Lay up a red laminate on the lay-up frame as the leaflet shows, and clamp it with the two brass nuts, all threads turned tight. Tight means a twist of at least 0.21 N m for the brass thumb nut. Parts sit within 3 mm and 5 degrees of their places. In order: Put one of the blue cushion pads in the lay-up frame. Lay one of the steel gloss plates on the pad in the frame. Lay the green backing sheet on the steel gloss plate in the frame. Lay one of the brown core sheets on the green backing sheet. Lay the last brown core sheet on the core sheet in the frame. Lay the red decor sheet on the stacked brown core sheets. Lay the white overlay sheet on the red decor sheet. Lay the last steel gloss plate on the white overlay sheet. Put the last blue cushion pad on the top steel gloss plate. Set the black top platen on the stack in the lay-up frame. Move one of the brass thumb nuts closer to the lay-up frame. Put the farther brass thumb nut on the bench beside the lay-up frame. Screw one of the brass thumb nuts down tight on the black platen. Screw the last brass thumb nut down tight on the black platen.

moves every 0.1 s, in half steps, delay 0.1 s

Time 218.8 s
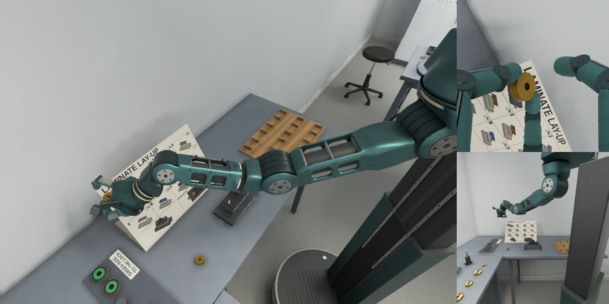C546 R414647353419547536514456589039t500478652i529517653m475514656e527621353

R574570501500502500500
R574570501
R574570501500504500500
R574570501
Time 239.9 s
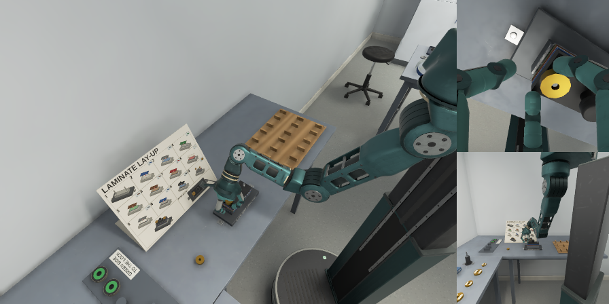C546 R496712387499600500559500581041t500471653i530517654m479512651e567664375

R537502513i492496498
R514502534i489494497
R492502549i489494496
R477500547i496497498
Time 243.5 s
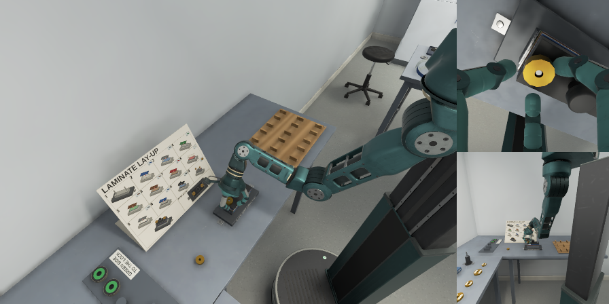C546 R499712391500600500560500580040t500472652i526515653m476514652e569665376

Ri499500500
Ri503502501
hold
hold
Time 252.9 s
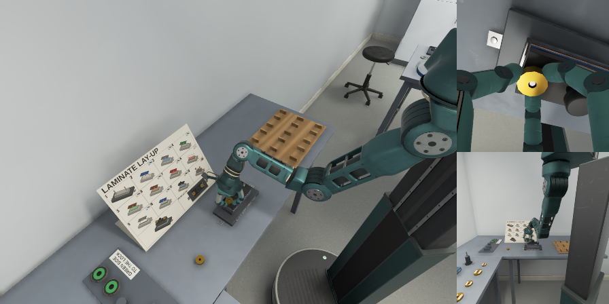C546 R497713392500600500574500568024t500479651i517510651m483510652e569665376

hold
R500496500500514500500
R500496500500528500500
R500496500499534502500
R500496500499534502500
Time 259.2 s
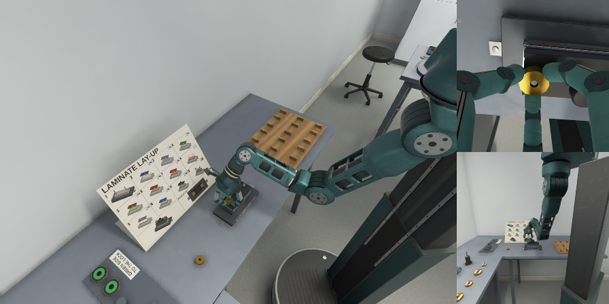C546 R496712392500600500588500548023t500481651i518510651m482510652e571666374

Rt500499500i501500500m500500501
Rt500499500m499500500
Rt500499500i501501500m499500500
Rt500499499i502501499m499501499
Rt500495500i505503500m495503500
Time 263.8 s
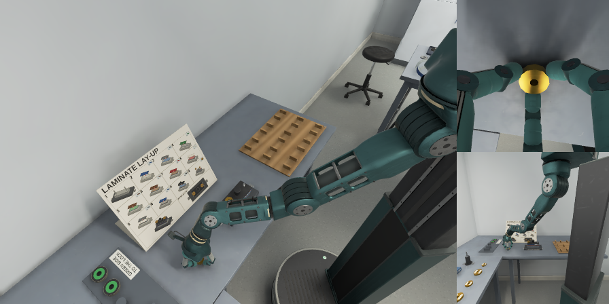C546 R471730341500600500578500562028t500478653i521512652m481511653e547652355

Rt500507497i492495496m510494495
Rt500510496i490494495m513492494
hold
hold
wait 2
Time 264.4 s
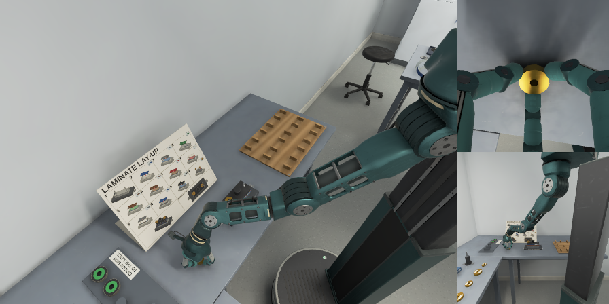C546 R471730341500600500578500562026t500480652i520511652m482510652e547652355

R500498500
hold
R502498501
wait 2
R502480504
R505458510500500504500
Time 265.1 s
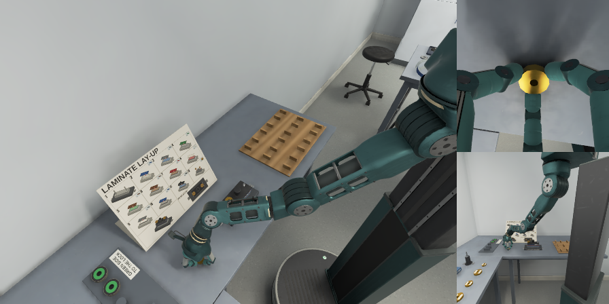C546 R471729342500600500578500562026t500480652i520511652m482510652e548652355

R515442525500504512500
R527438540499506518500t500509496i490494495m512492494
R538436553498508522500t500511496i487492494m514491493
R546438570498510527500t500512495i486492493m516490492
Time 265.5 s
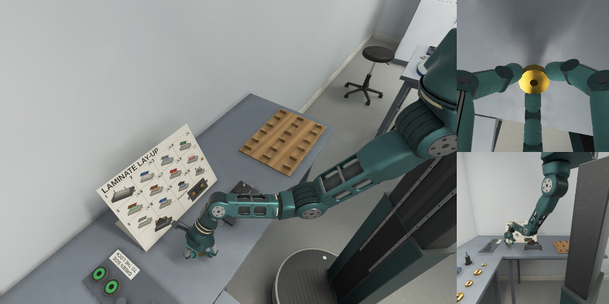C546 R473719346493600499579506560026t500480652i520511652m482510652e558661358

R555442583501512529500m516490491
R558448589503512530500m516490491
R559454592504512524500m516490491
R557460595505512515500
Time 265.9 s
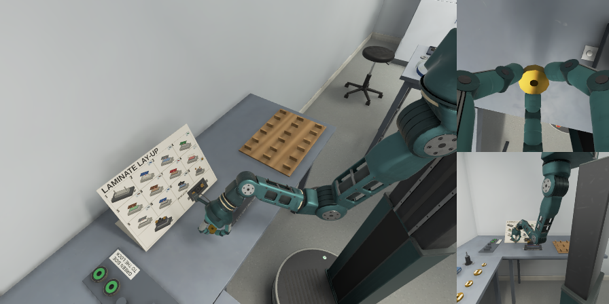C546 R484707362473596501581523554025t500480652i519511651m482510652e577671362

R556466597504512500500
R555472599502512485500
R555478599499512474500
R554484600496512467500
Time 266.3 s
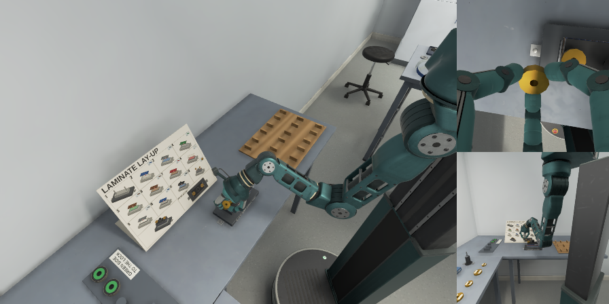C546 R496700382471595505585523548025t500480652i519511651m482510652e585673366

R554492600494512468500
R553504598491512469500
R545516581492510474500
R531526554494506482500
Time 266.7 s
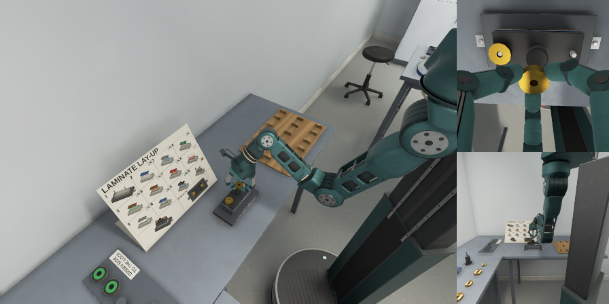C546 R508698403492600502592506539025t500480652i519511651m482510652e579669376

R517526526
R506516509
hold
hold
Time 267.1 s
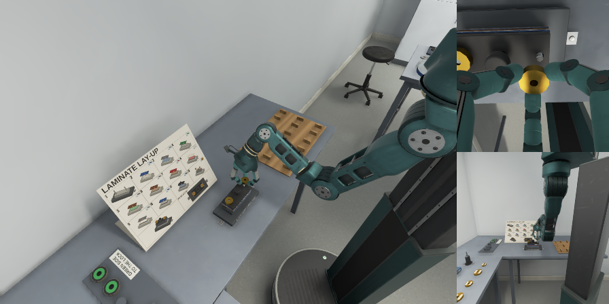C546 R513703410500600500593500537025t500480652i519511651m482510652e579668379

Rm516489491
R498502503m516489491
R497510512m516489491
R497516517m516489491
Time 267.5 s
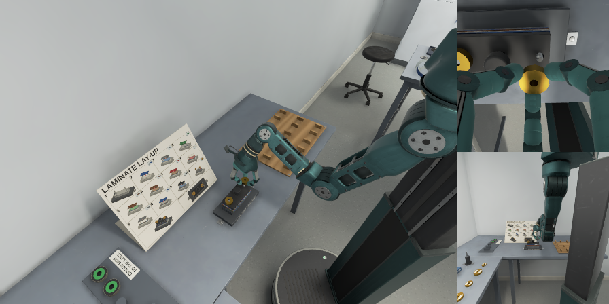C546 R513703410500600500593500537025t500480652i519511651m482510652e579668379

R499520513m516489491
R499518506m516489491
R500514500m516489491
R500510500m516489491
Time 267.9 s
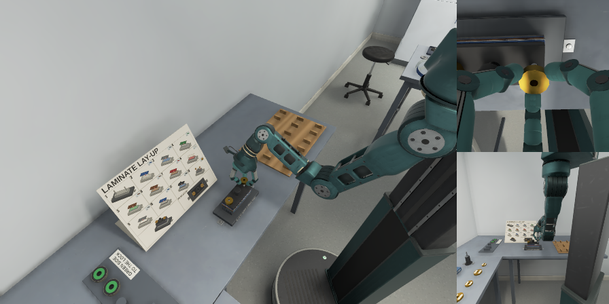C546 R512707413500600500593500537025t500480652i519511651m482510652e578668380

R500510500m516489491
R500510500m515489491
R501510498m515489491
R500508500m515489491
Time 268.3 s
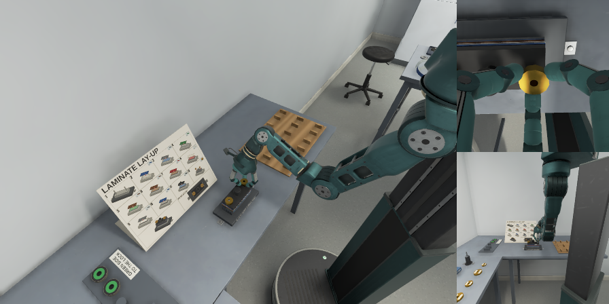C546 R512709413500600500593500537025t500480652i519511651m482510652e579668380

R500506500m515489491
R500504500500514500500m515489491
R500502500500538500500m515489491
R498500499500558500500m515489492
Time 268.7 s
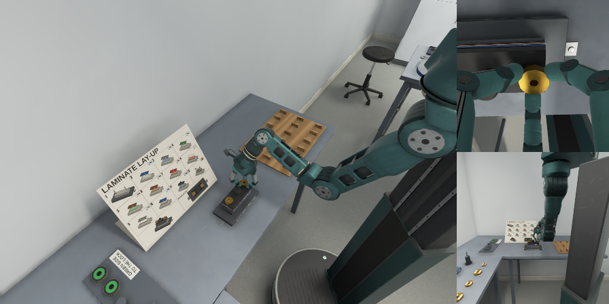C546 R512711413500600500594500534025t500480652i519511651m482510652e580669379

R498500499500568500500m515489491
R498500499500556500500m515489491
R498500499500530500500m515489491
Rm515489492
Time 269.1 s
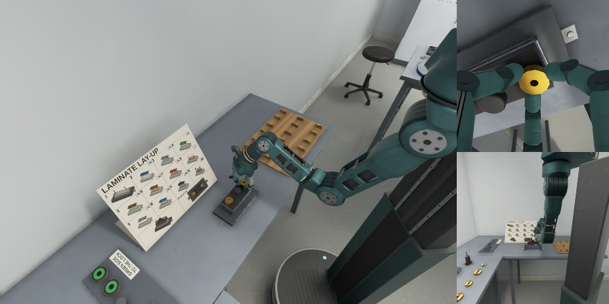C546 R512711413500600499600500493025t500480652i519511651m482510652e582670375

Rm515489492
Rm515489491
Rt500507497i492496497m509494496
Rt500501500i499500500m501499500
R500502500t500499500i501500500m499500500
R502506501t500498500i501501500m499501500
R511508497t500498499i501501499m499501499
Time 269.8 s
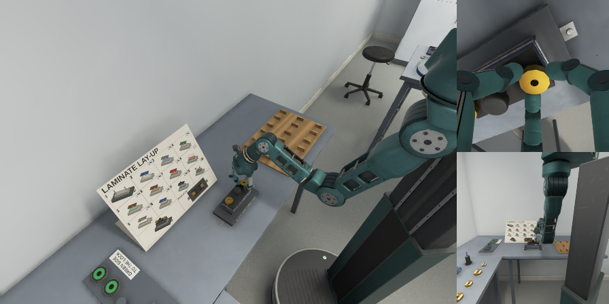C546 R512711413500600500599500489028t500479652i521512652m481511653e582671375

R529506483t500497500i502501500m498501500
R535502484t500495500i504502500m495503500
R526502504t500498499i503502501
R519504523i501501501
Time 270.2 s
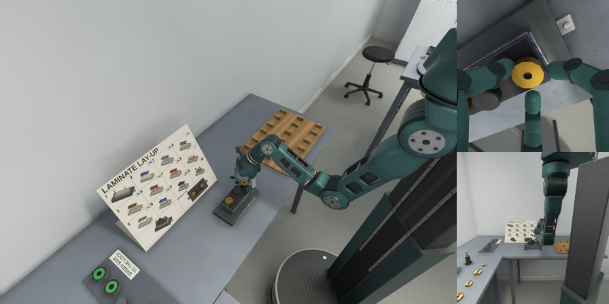C546 R515711411499600500599501489038t500469654i523513652m479512652e586672373

R526504530t500506498
R517504534t500510498
R485504540t500513497
R459500529t500514497
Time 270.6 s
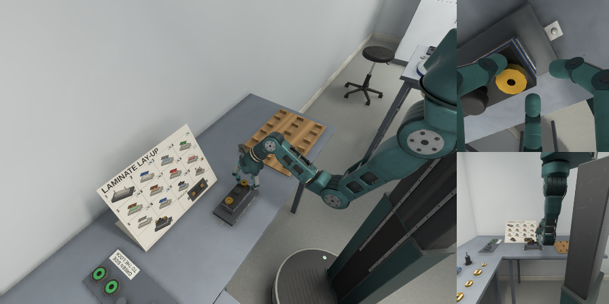C546 R518712416499600500599501489045t500463654i524514653m476514652e586672374

R458496500t500505499
R464498483t500499501i501500500
R456498488t500496501m505497499
R461500488502502501500m508495498
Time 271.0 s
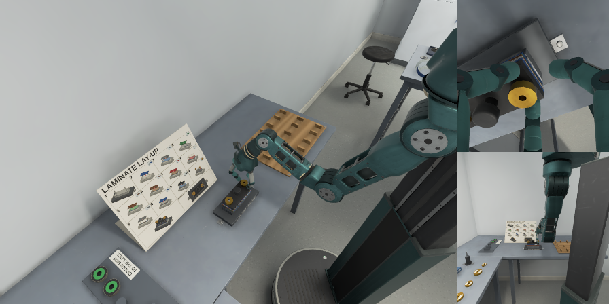C546 R512712418501600499599499489042t500475651i524514653m469518654e580669378

R481500470m511494497
R506500455m511493497
R525498454m505497499
R539498467m499500500
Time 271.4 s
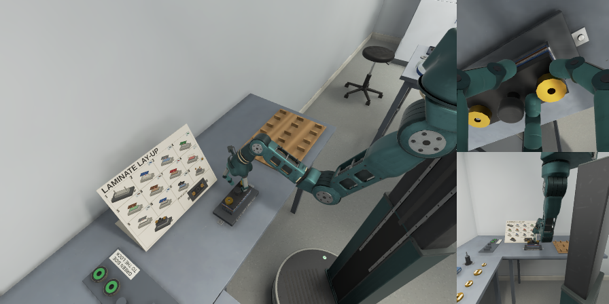C546 R508712412500600500599500489040t500472652i527515653m477513652e580670375

R550500486i492496498m497502501
R545500511i491495498
R522502530i496498499
R511502539i499500500
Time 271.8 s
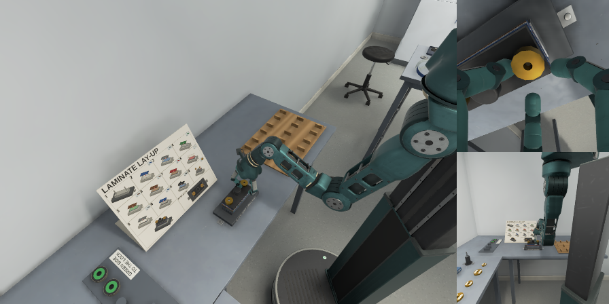C546 R516711409499600500599501489041t500469653i525514653m476514652e586672372

R522502541t500507499
R518502539t500509498
R488504539t500512498
R461500526t500512497
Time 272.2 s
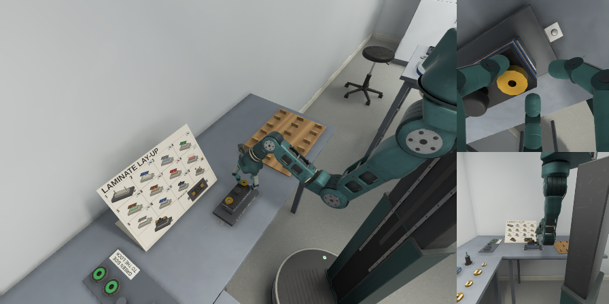C546 R518712416500600500599500489043t500465654i524514652m476514652e586672375

R457498497t500503499
R462500482t500498500
R454500487t500496501
R462500489m508495498
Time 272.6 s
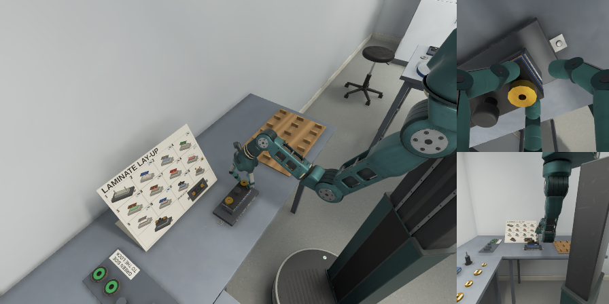C546 R512712417501600499599499489042t500475652i524514652m469518654e580669378

R483500471m511494497
R505500454m511494497
R523498453
R539500467m499500500
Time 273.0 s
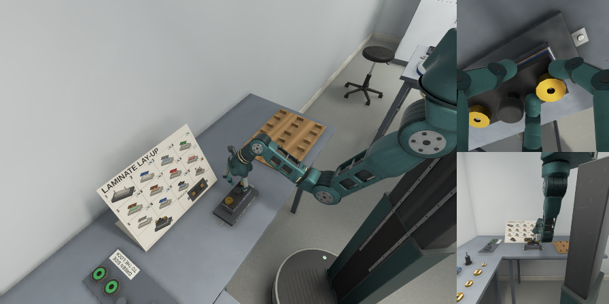C546 R507712412500600500599500489040t500472652i526515653m477513652e580670375

R550502486
R546500509i491495497m497502501
R523500528i496498499
R511502539i499500500
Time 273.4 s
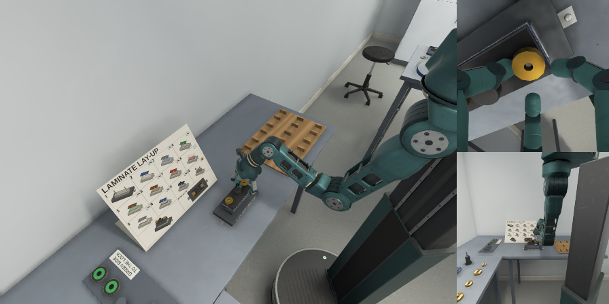C546 R516711409499600500599501489041t500469653i525514653m477514652e586672372

R522502541t500507498
R518502539t500509498
R488502539t500512497
R461500526t500511497
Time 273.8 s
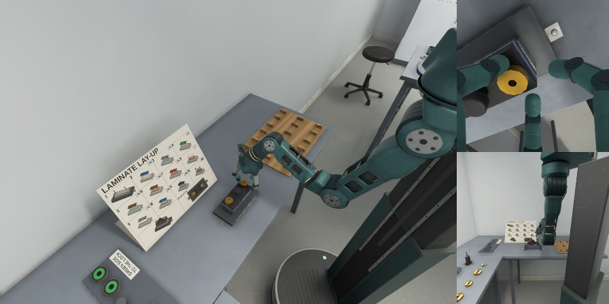C546 R518712416500600500599500489043t500466654i524514652m476514652e586672375

R457498497t500503499
R462500482t500498501
R454500487t500496501m504498499
R461500488t500497501m508496498
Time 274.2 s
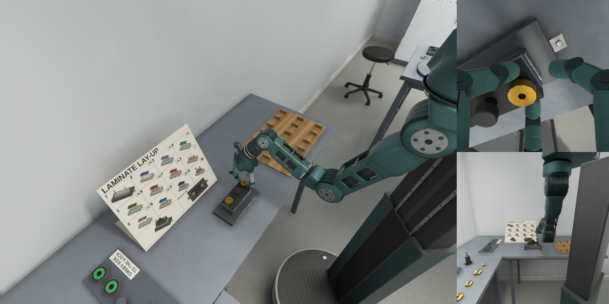C546 R512712418501600499599499489042t500475651i524514653m469518654e580669378

R481500470m511494498
R507500453m511494497
R525500452m505497499
R539500467i498499499m499500500
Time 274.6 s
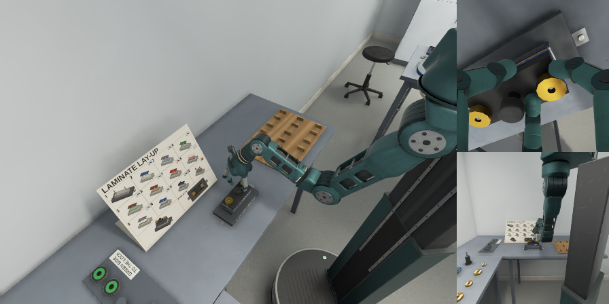C546 R507712412500600500599500489040t500472652i526515653m477513652e580670375

R550500486i492495498
R543500510i491495497
R522502530i496498499
R511502539i499500500
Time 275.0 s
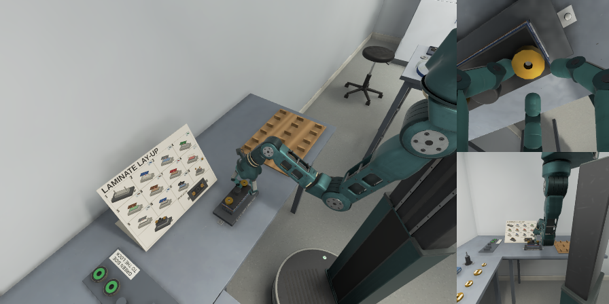C546 R516711409499600500599501489041t500469653i525514652m477514652e586672372

R522502541t500506499
R517502526t500509498i501501500
R486504501t500512497
R464502483t500513496
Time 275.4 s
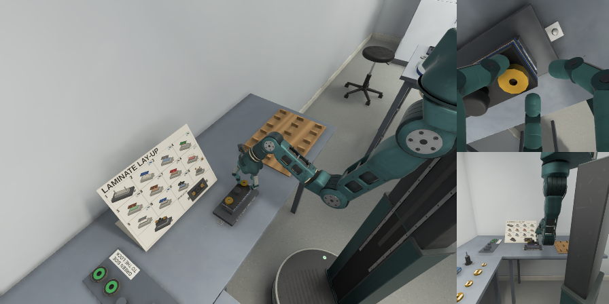C546 R517711415499600500599501489044t500464654i524514652m476514652e586672374

R469500481t500509497
R486500489t500506498
Rt500502499
Rt500497501
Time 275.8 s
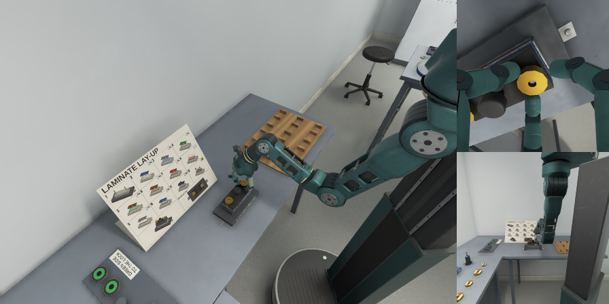C546 R512712413500600500599500489036t500477651i524514652m476514652e582671375

Rt500495502
Rt500495502
R500500500
R500500500
